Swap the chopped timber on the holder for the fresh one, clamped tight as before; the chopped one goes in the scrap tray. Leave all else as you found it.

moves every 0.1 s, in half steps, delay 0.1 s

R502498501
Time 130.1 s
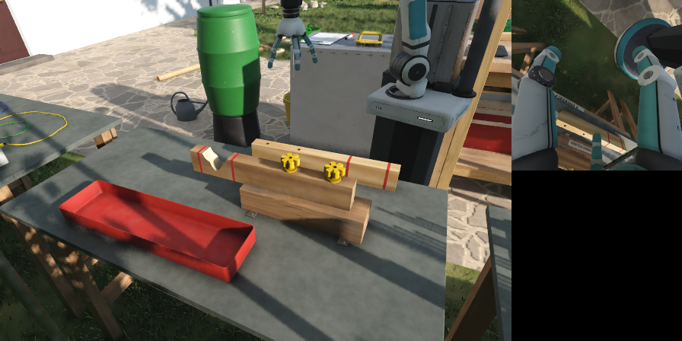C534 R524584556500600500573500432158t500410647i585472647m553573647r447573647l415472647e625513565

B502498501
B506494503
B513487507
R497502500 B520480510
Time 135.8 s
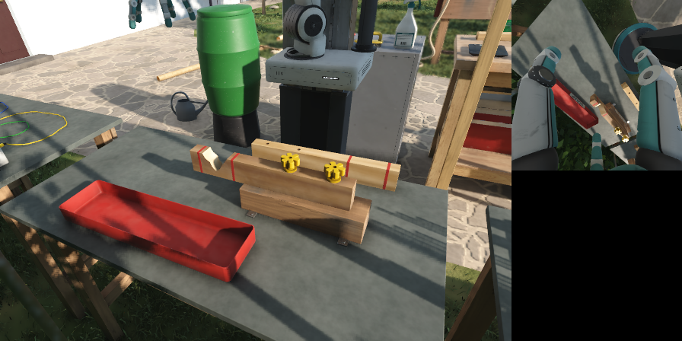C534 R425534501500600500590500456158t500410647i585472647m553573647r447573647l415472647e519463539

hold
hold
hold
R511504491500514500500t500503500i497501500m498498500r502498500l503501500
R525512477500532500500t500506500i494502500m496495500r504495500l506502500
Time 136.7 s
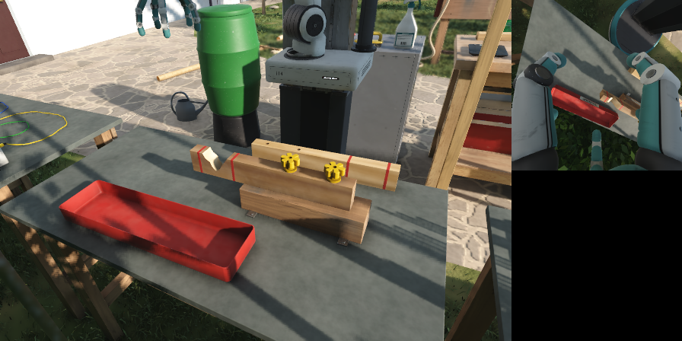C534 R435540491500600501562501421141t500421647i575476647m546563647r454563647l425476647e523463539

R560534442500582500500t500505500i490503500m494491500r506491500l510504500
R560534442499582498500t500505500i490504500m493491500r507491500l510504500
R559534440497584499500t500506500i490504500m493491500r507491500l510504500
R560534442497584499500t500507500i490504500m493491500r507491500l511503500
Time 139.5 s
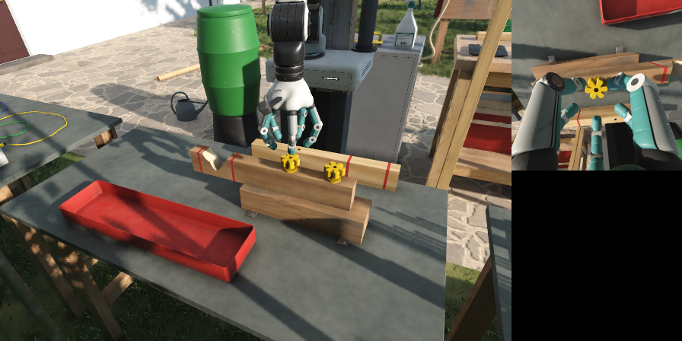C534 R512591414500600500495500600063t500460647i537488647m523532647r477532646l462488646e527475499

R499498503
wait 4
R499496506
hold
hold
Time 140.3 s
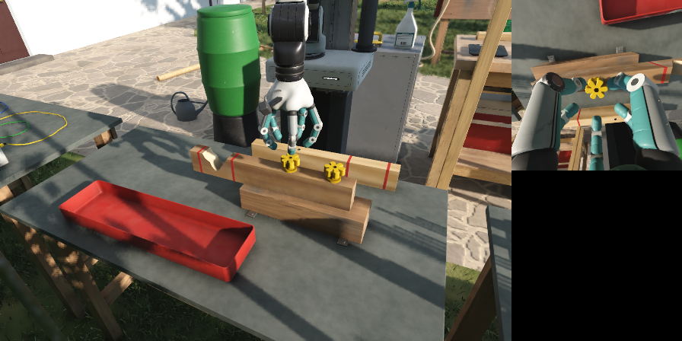C534 R512591414500600500495500600063t500460647i537488647m523532647r477532646l462488646e527475499

hold
R499506503
R500516504
R500530504
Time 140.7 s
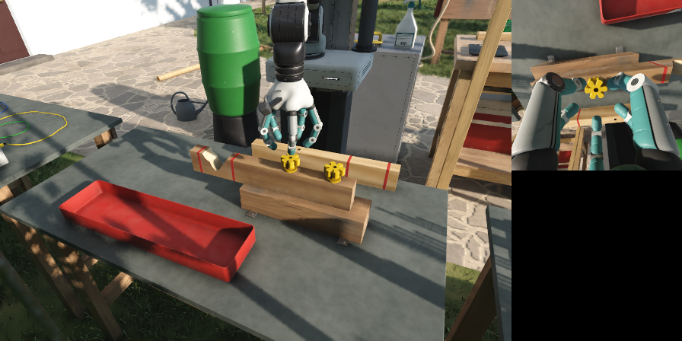C534 R512592414500600500495500600063t500460647i537488647m523532647r477532646l462488646e527475499

R500540504t500502500i498501500m499498500r501499500l501500500
R500546504t500506500i495502500m497496500r503496500l504501500
R500542504m497496500
R499526503t500506500i495502500m497496500r503496500l504501500
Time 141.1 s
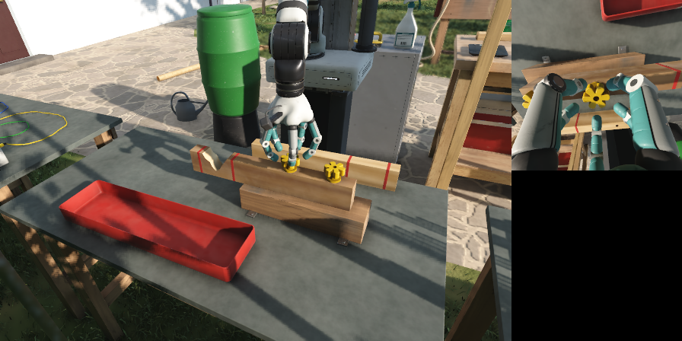C534 R513601414500600500495500600058t500464647i535489647m522530647r478530647l464488646e526477496

Rt500506500i495502500m497496500r503496500l504501500
Rt500505500i495501500m497496500r503496500l504502500
Rt500506500i495501500m497496500r503496500l504502500
Rt500500499i495501500m497496500r503496500l504502500
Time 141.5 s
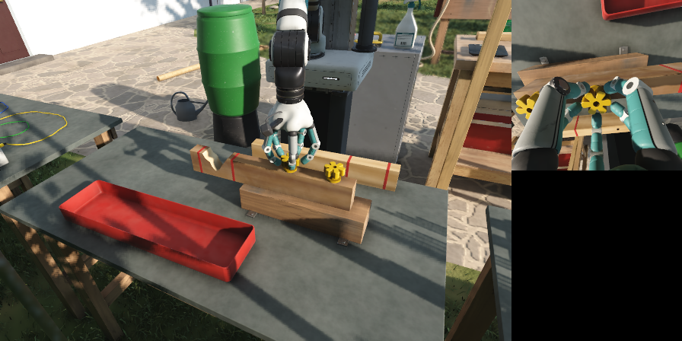C534 R513603414500600500495500600047t500469647i529490647m519525647r481526647l469490646e526478494

Rt500500499i495502500m497496500r503496500l504501500
R499498506500498500500i500500499m497496500r503496500l500499500
R498498504500492500500i500500499m497495500r500499500
R499498503500476500500t500505498i493503497m497496498r503496498l506502498
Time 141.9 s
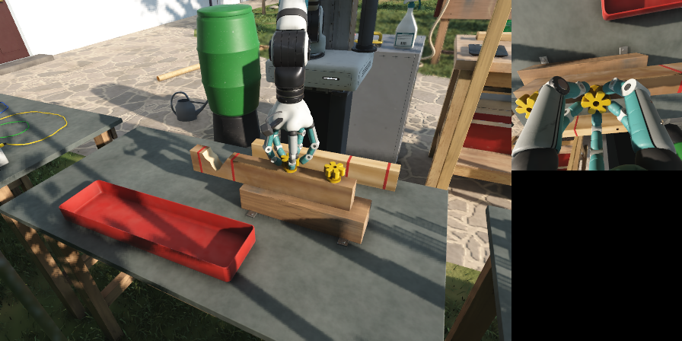C534 R513603414500600500493500600042t500468647i528491647m516522647r484522647l470490647e526478494

R499498503500458500500t500512495i483506493m492489493r508489493l516506493
R499498503500430500500t500519492i475508488m488481487r514481488l525509488
R499498503499408498500t500520490i472508485m486478485r515480486l527510485
R499496503499398498500r513480487
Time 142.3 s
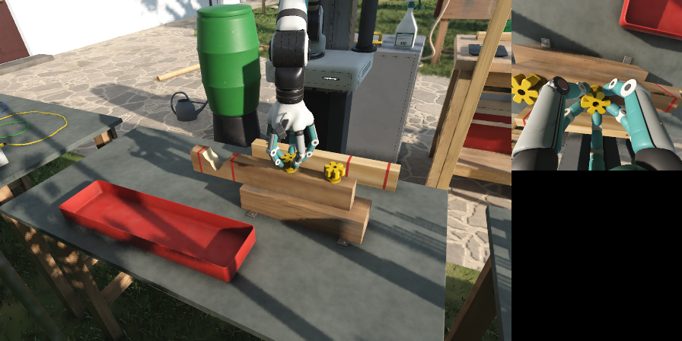C534 R513604414500600500455500589037t500470646i526492646m514521646r486520645l472491646e526478494

R499496503500396500500m488479487l526507486
R499496503500396500500t500519491m489479487
R500496504500396500500i473507485r511480487
R499496506500396500500
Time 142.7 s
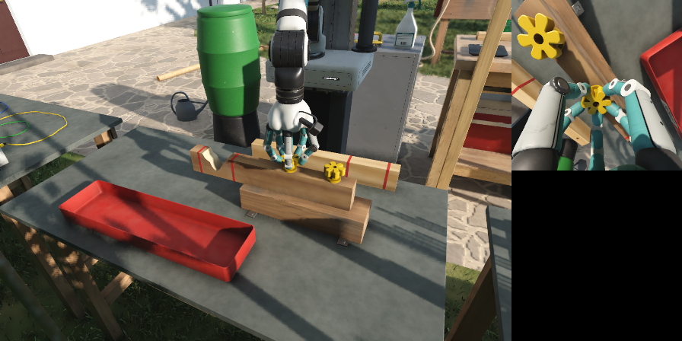C534 R513604414500600500406500534036t500471646i526492646m513520646r487520645l472492646e526478494

R499496506500396500500
R498496504500396500500
R498496504500396500500
R498496504500394500500i472506485m490478487r510479488
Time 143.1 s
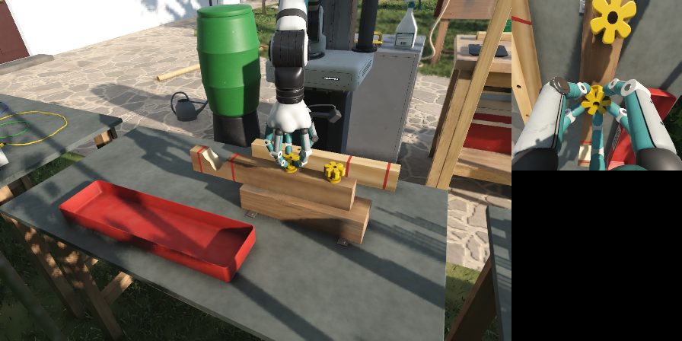C534 R513604414500600500409500459036t500471646i526492646m513520646r487520645l472492646e526478494

R498496504500392500500
R498496504500392500500
R498496504500392500500
R498496504500390500500
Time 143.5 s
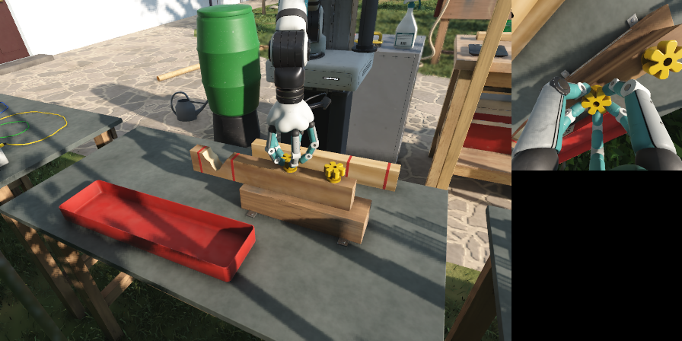C534 R513603414501600500465500406036t500471646i526492646m513520646r487520645l472492646e526478494

R496496505498390501500
R496496505498390501500m491478487r509479488
R498496504500390500500
R497496502500392500500
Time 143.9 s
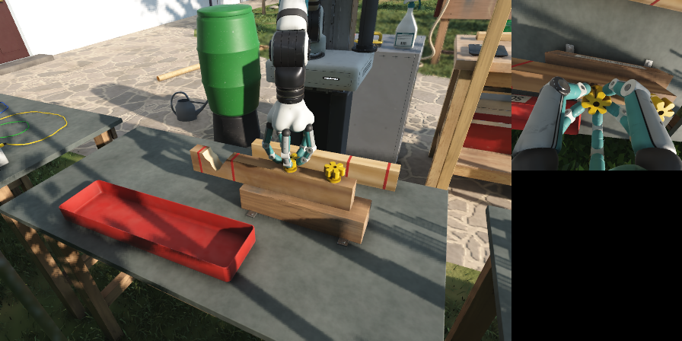C534 R513603414500600500544500410036t500471646i526492646m513520646r487520645l472492646e526478494

R497496502500392500500
R497496502498390501500t500520490m492478487r508479488
R497496502498390501500
R497496502500390500500
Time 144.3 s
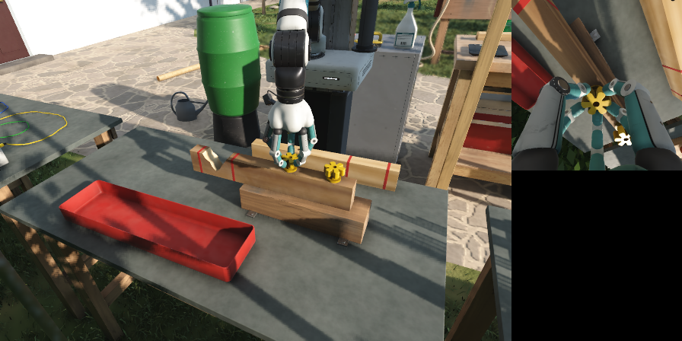C534 R513603414500600500595500469036t500471646i526492646m513520646r487520645l472492646e526478494

R497496502500392500500
R497496502500392500500t500510496i485503494m496489495r504489495l514503494
R497496502497390499500t500500501i499500500m500499500r501500500l501500500
R497496502499392498500t500499500i501500500m501500500r500501500l499500500
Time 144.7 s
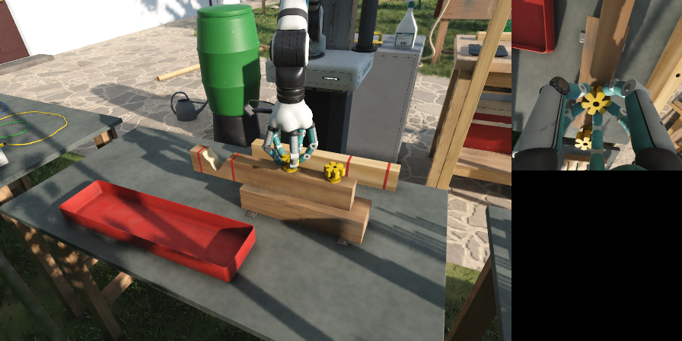C534 R513603414500600501588500547036t500470646i527492647m513521646r487520645l472492646e526478494

R497498502500394500500m501500500
R498498501500434500500t500500499i500500499m501500499r500500499l500500499
R498498501498516501500t500499499i501499499r500500499l500500499
R498498501498582501500t500495500i504498500m504503500r497504500l496498500
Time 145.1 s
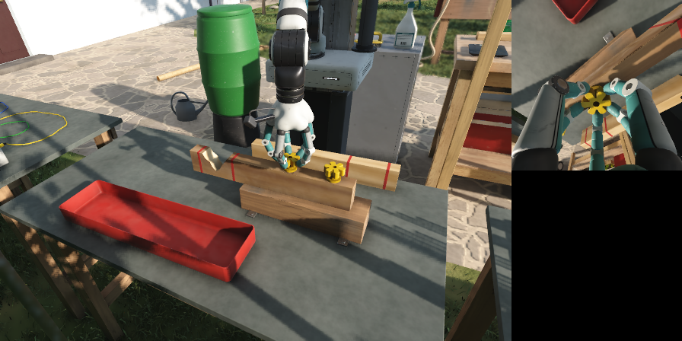C534 R513603414500600501550500587040t500469646i529492647m514523646r486522646l470491646e526478494

R498498501500606500500t500494500i506497500m507507500r493507500l495497500
R498498501500608500500t500496500r491507500l495496500
R499498503500608500500t500499500m504504500r491506500l498499500
R499498503500608500500r496502500
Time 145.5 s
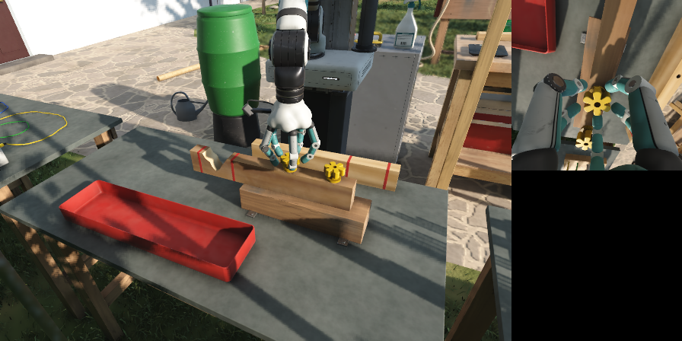C534 R513603414500600500598500519056t500463646i534489646m520529646r479530646l465489646e526478494

R499498503500606500500r500500501
R499498503500606500500r502498501
R499498503500608500500
R499498503500608500500
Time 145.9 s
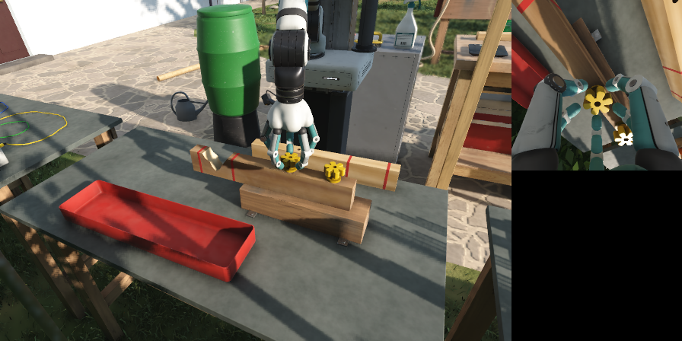C534 R513603414500600501588501452057t500464646i534489646m521529646r478530646l465489646e526478494

R499498503500608500500
R499498503500608500500
R499498503500608500500
R499498503500606500500
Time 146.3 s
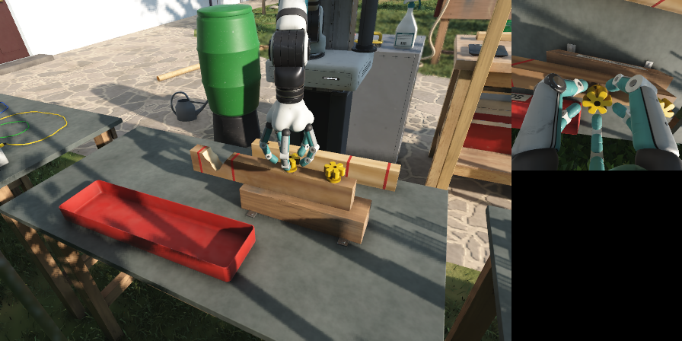C534 R513603414500600501517501401056t500464646i534489646m521529646r479529647l465489646e526478494

R498498504500606500500
R498498504498608501500
R499498503498608501500
R501498502499608498500
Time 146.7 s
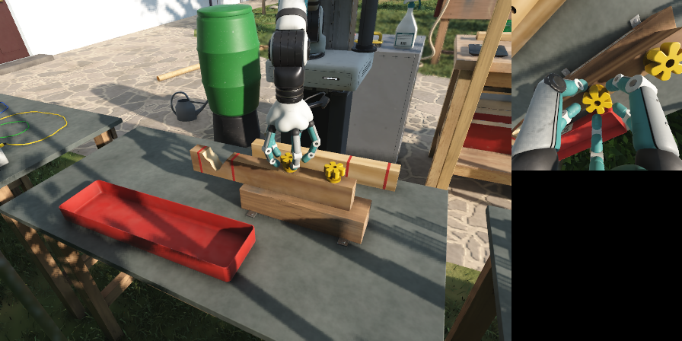C534 R513603414500600500450500413056t500464646i534489646m521529646r479529647l465489646e526478494

R499498503499608498500
R498498504500606500500
R499496503500606500500
R499496503500608500500
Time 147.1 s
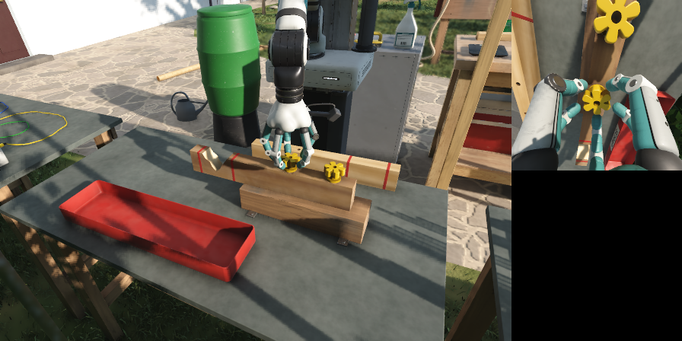C534 R513603414500600500403500474056t500464646i534489646m521529646r479529647l465489646e526478494

R499498503500608500500
R499498503500608500500
R498498501500608500500
R499498503500606500500
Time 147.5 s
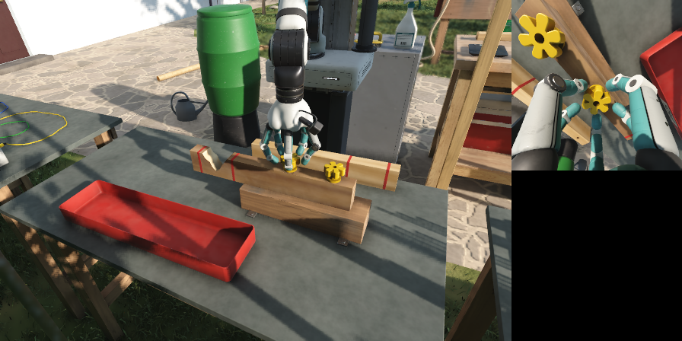C534 R513603414500600500414500552056t500464646i534489646m521529646r479529647l465489646e526478494

R499498503500606500500t500501500i499501500m500499500r501498500l501500500
R499498503500608500500t500504500i496501500m498497500r503496500l504501500
R499498503500600500500r503496500
R499498503498564501500t500504500i496501500m498497500r503496500l504501500
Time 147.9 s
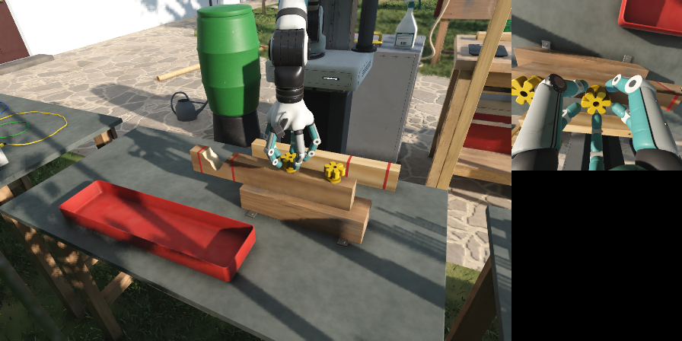C534 R513603414500600500476500597052t500466646i533489646m520527646r480527647l467489646e526478494

Rt500504500i496501500m498497500r503496500l504501500
Rt500504500i496502500m498497500r501498500l504501500
Rt500504500i496502500m498497500r500500499l504501500
R498498501500492500500t500499500i496502500m498497500r499500499l499500500
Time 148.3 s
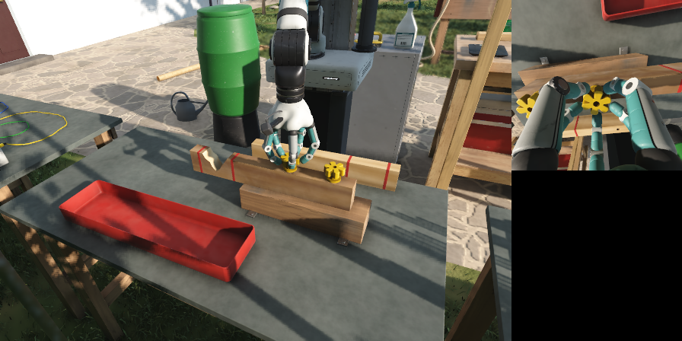C534 R513603414499600500495500600044t500470646i528491646m518524646r482525647l470490647e526478494

R498498504500456500500i496501500m498497500
R498498504500416500500i496501500m498497500r500499500
R499498503500396500500i500499500m498497500
R501498502500394500500m497497500
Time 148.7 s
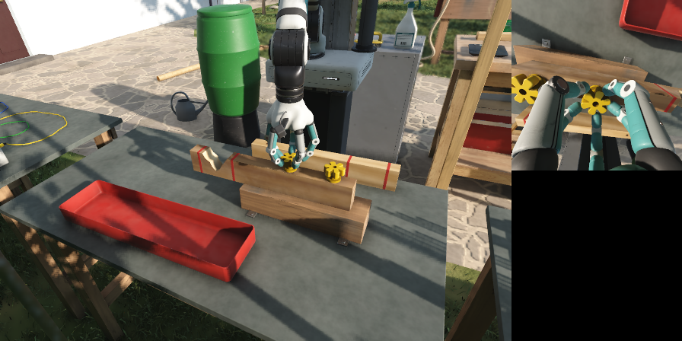C534 R512603414500600500455500589044t500468647i526493647m516521646r482525646l468490647e526478494

R499498503500392500500t500503499i495500498m498498499r502497499l504501499
R499498503500392500500t500509497i485504494m493490495r508490495l513504495
R499498503500392500500t500515494i478506489m489484490r512484491l520507491
R500498504500392500500t500513494i480505490m491486491r509487492
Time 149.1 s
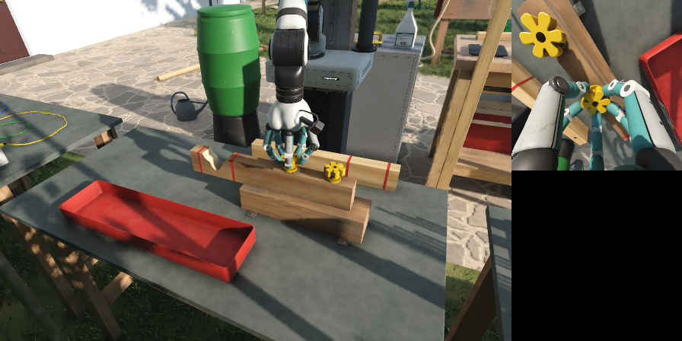C534 R513603414500600500405500531039t500469646i525493646m514520646r484522645l470490646e526478494

R499498506500392500500i482503491m493487492r505489494l517505492
R499498506500392500500t500511495i483503492m494488493r504490495l516505493
R499498506500392500500i483502492r503491496l515504493
R498498504500392500500t500510496l515504494
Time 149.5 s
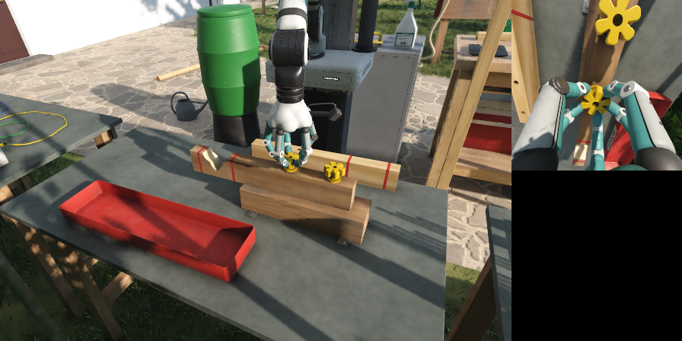C534 R513603414500600499417500445037t500470646i525494646m513519645r486522644l471491646e526478494

R496498505500392500500i484502493m494488494r502491497
R496498505501392502500
R496498505501392502500
R495498503500392500500
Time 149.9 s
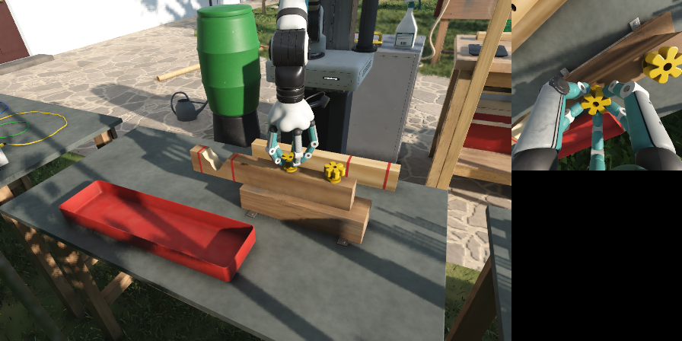C534 R513603414500600500481500402037t500470646i525494646m514519646r486522645l471491646e526478494

R495498503500392500500i484501493m495488494r501490496
R495498503498392501500
R495498503498392501500
R494498502500394500500
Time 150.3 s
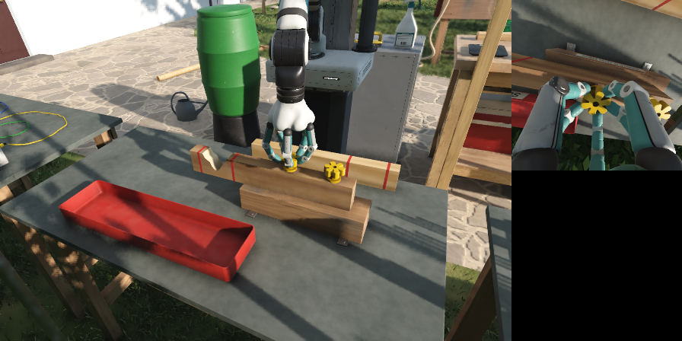C534 R513603414500600500549500413037t500470646i525494646m514519646r486522645l471491646e526478494

R494498502500392500500
R496498500498392501500r500490497
R496498500498392501500
R494498499498392501500
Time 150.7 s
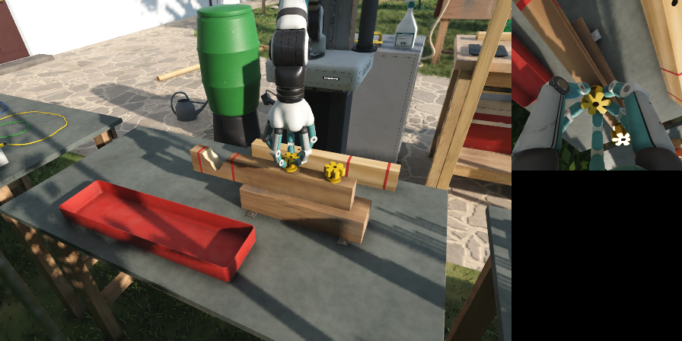C534 R513603415500600501596500473037t500470646i525494646m514519646r486522645l471491646e526478494

R494498499498392501500t500509496i486501494m496490495r501493497l513503495
R496498498498392501500t500504499i494500498m499496498r500496499l505501498
R496498498500392500500t500499500i500499500m501500500r500499500l500499500
R497498499499392498500r499500500l499500500
